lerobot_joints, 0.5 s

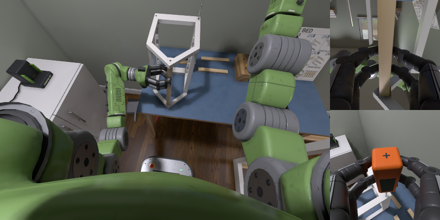R joints 6 65 37 27 90 -109 79, 758 -65 543, 45 78 -44, 87 -49 2, 34, tips 19 -23 144, 18 27 146, -18 28 146, -18 -22 143. L joints 13 -4 37 73 141 -130 -116, 480 42 255, -1 -100 0, 100 -1 0, 14, tips 18 15 145, 18 -15 145, -18 -15 145, -18 16 145. Torso joints 662. Base. Camera 91 9 727, 44 6 -90, 13 -99 0
{"right_j1.pos": 6.4, "right_j2.pos": 65.4, "right_j3.pos": 36.7, "right_j4.pos": 27.1, "right_j5.pos": 90.5, "right_j6.pos": -109.2, "right_j7.pos": 78.8, "right_grip.pos": 27, "right_thumb_x.pos": 19.1, "right_thumb_y.pos": -23.4, "right_thumb_z.pos": 143.9, "right_index_x.pos": 18.4, "right_index_y.pos": 27.1, "right_index_z.pos": 146.2, "right_middle_x.pos": -18.4, "right_middle_y.pos": 28.2, "right_middle_z.pos": 145.9, "right_ring_x.pos": -18.4, "right_ring_y.pos": -22.3, "right_ring_z.pos": 143.5, "left_j1.pos": 13.2, "left_j2.pos": -3.7, "left_j3.pos": 37.4, "left_j4.pos": 73.5, "left_j5.pos": 140.9, "left_j6.pos": -129.8, "left_j7.pos": -115.6, "left_grip.pos": 11, "left_thumb_x.pos": 18.4, "left_thumb_y.pos": 15.4, "left_thumb_z.pos": 144.6, "left_index_x.pos": 18.4, "left_index_y.pos": -15.1, "left_index_z.pos": 145.2, "left_middle_x.pos": -18.4, "left_middle_y.pos": -15.0, "left_middle_z.pos": 145.1, "left_ring_x.pos": -18.4, "left_ring_y.pos": 15.5, "left_ring_z.pos": 144.6, "t1.pos": 661.6, "forward.pos": 0.0, "left.pos": 0.0, "turn_left.pos": 0.0}

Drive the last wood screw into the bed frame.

{"right_j1.pos": 6.1, "right_j2.pos": 64.1, "right_j3.pos": 36.3, "right_j4.pos": 27.4, "right_j5.pos": 88.8, "right_j6.pos": -108.4, "right_j7.pos": 78.6, "right_grip.pos": 16, "right_thumb_x.pos": 18.7, "right_thumb_y.pos": 13.1, "right_thumb_z.pos": 124.2, "right_index_x.pos": 18.4, "right_index_y.pos": -27.0, "right_index_z.pos": 109.2, "right_middle_x.pos": -18.4, "right_middle_y.pos": -26.9, "right_middle_z.pos": 109.9, "right_ring_x.pos": -18.4, "right_ring_y.pos": 26.6, "right_ring_z.pos": 111.7, "left_j1.pos": 13.0, "left_j2.pos": -3.3, "left_j3.pos": 37.3, "left_j4.pos": 73.2, "left_j5.pos": 140.8, "left_j6.pos": -129.7, "left_j7.pos": -115.6, "left_grip.pos": 0, "left_thumb_x.pos": 18.9, "left_thumb_y.pos": -18.9, "left_thumb_z.pos": 123.4, "left_index_x.pos": 19.4, "left_index_y.pos": 34.9, "left_index_z.pos": 103.2, "left_middle_x.pos": -17.4, "left_middle_y.pos": 35.0, "left_middle_z.pos": 101.1, "left_ring_x.pos": -17.4, "left_ring_y.pos": -32.5, "left_ring_z.pos": 108.6, "t1.pos": 660.8, "forward.pos": 0.1, "left.pos": 0.2, "turn_left.pos": 0.0}
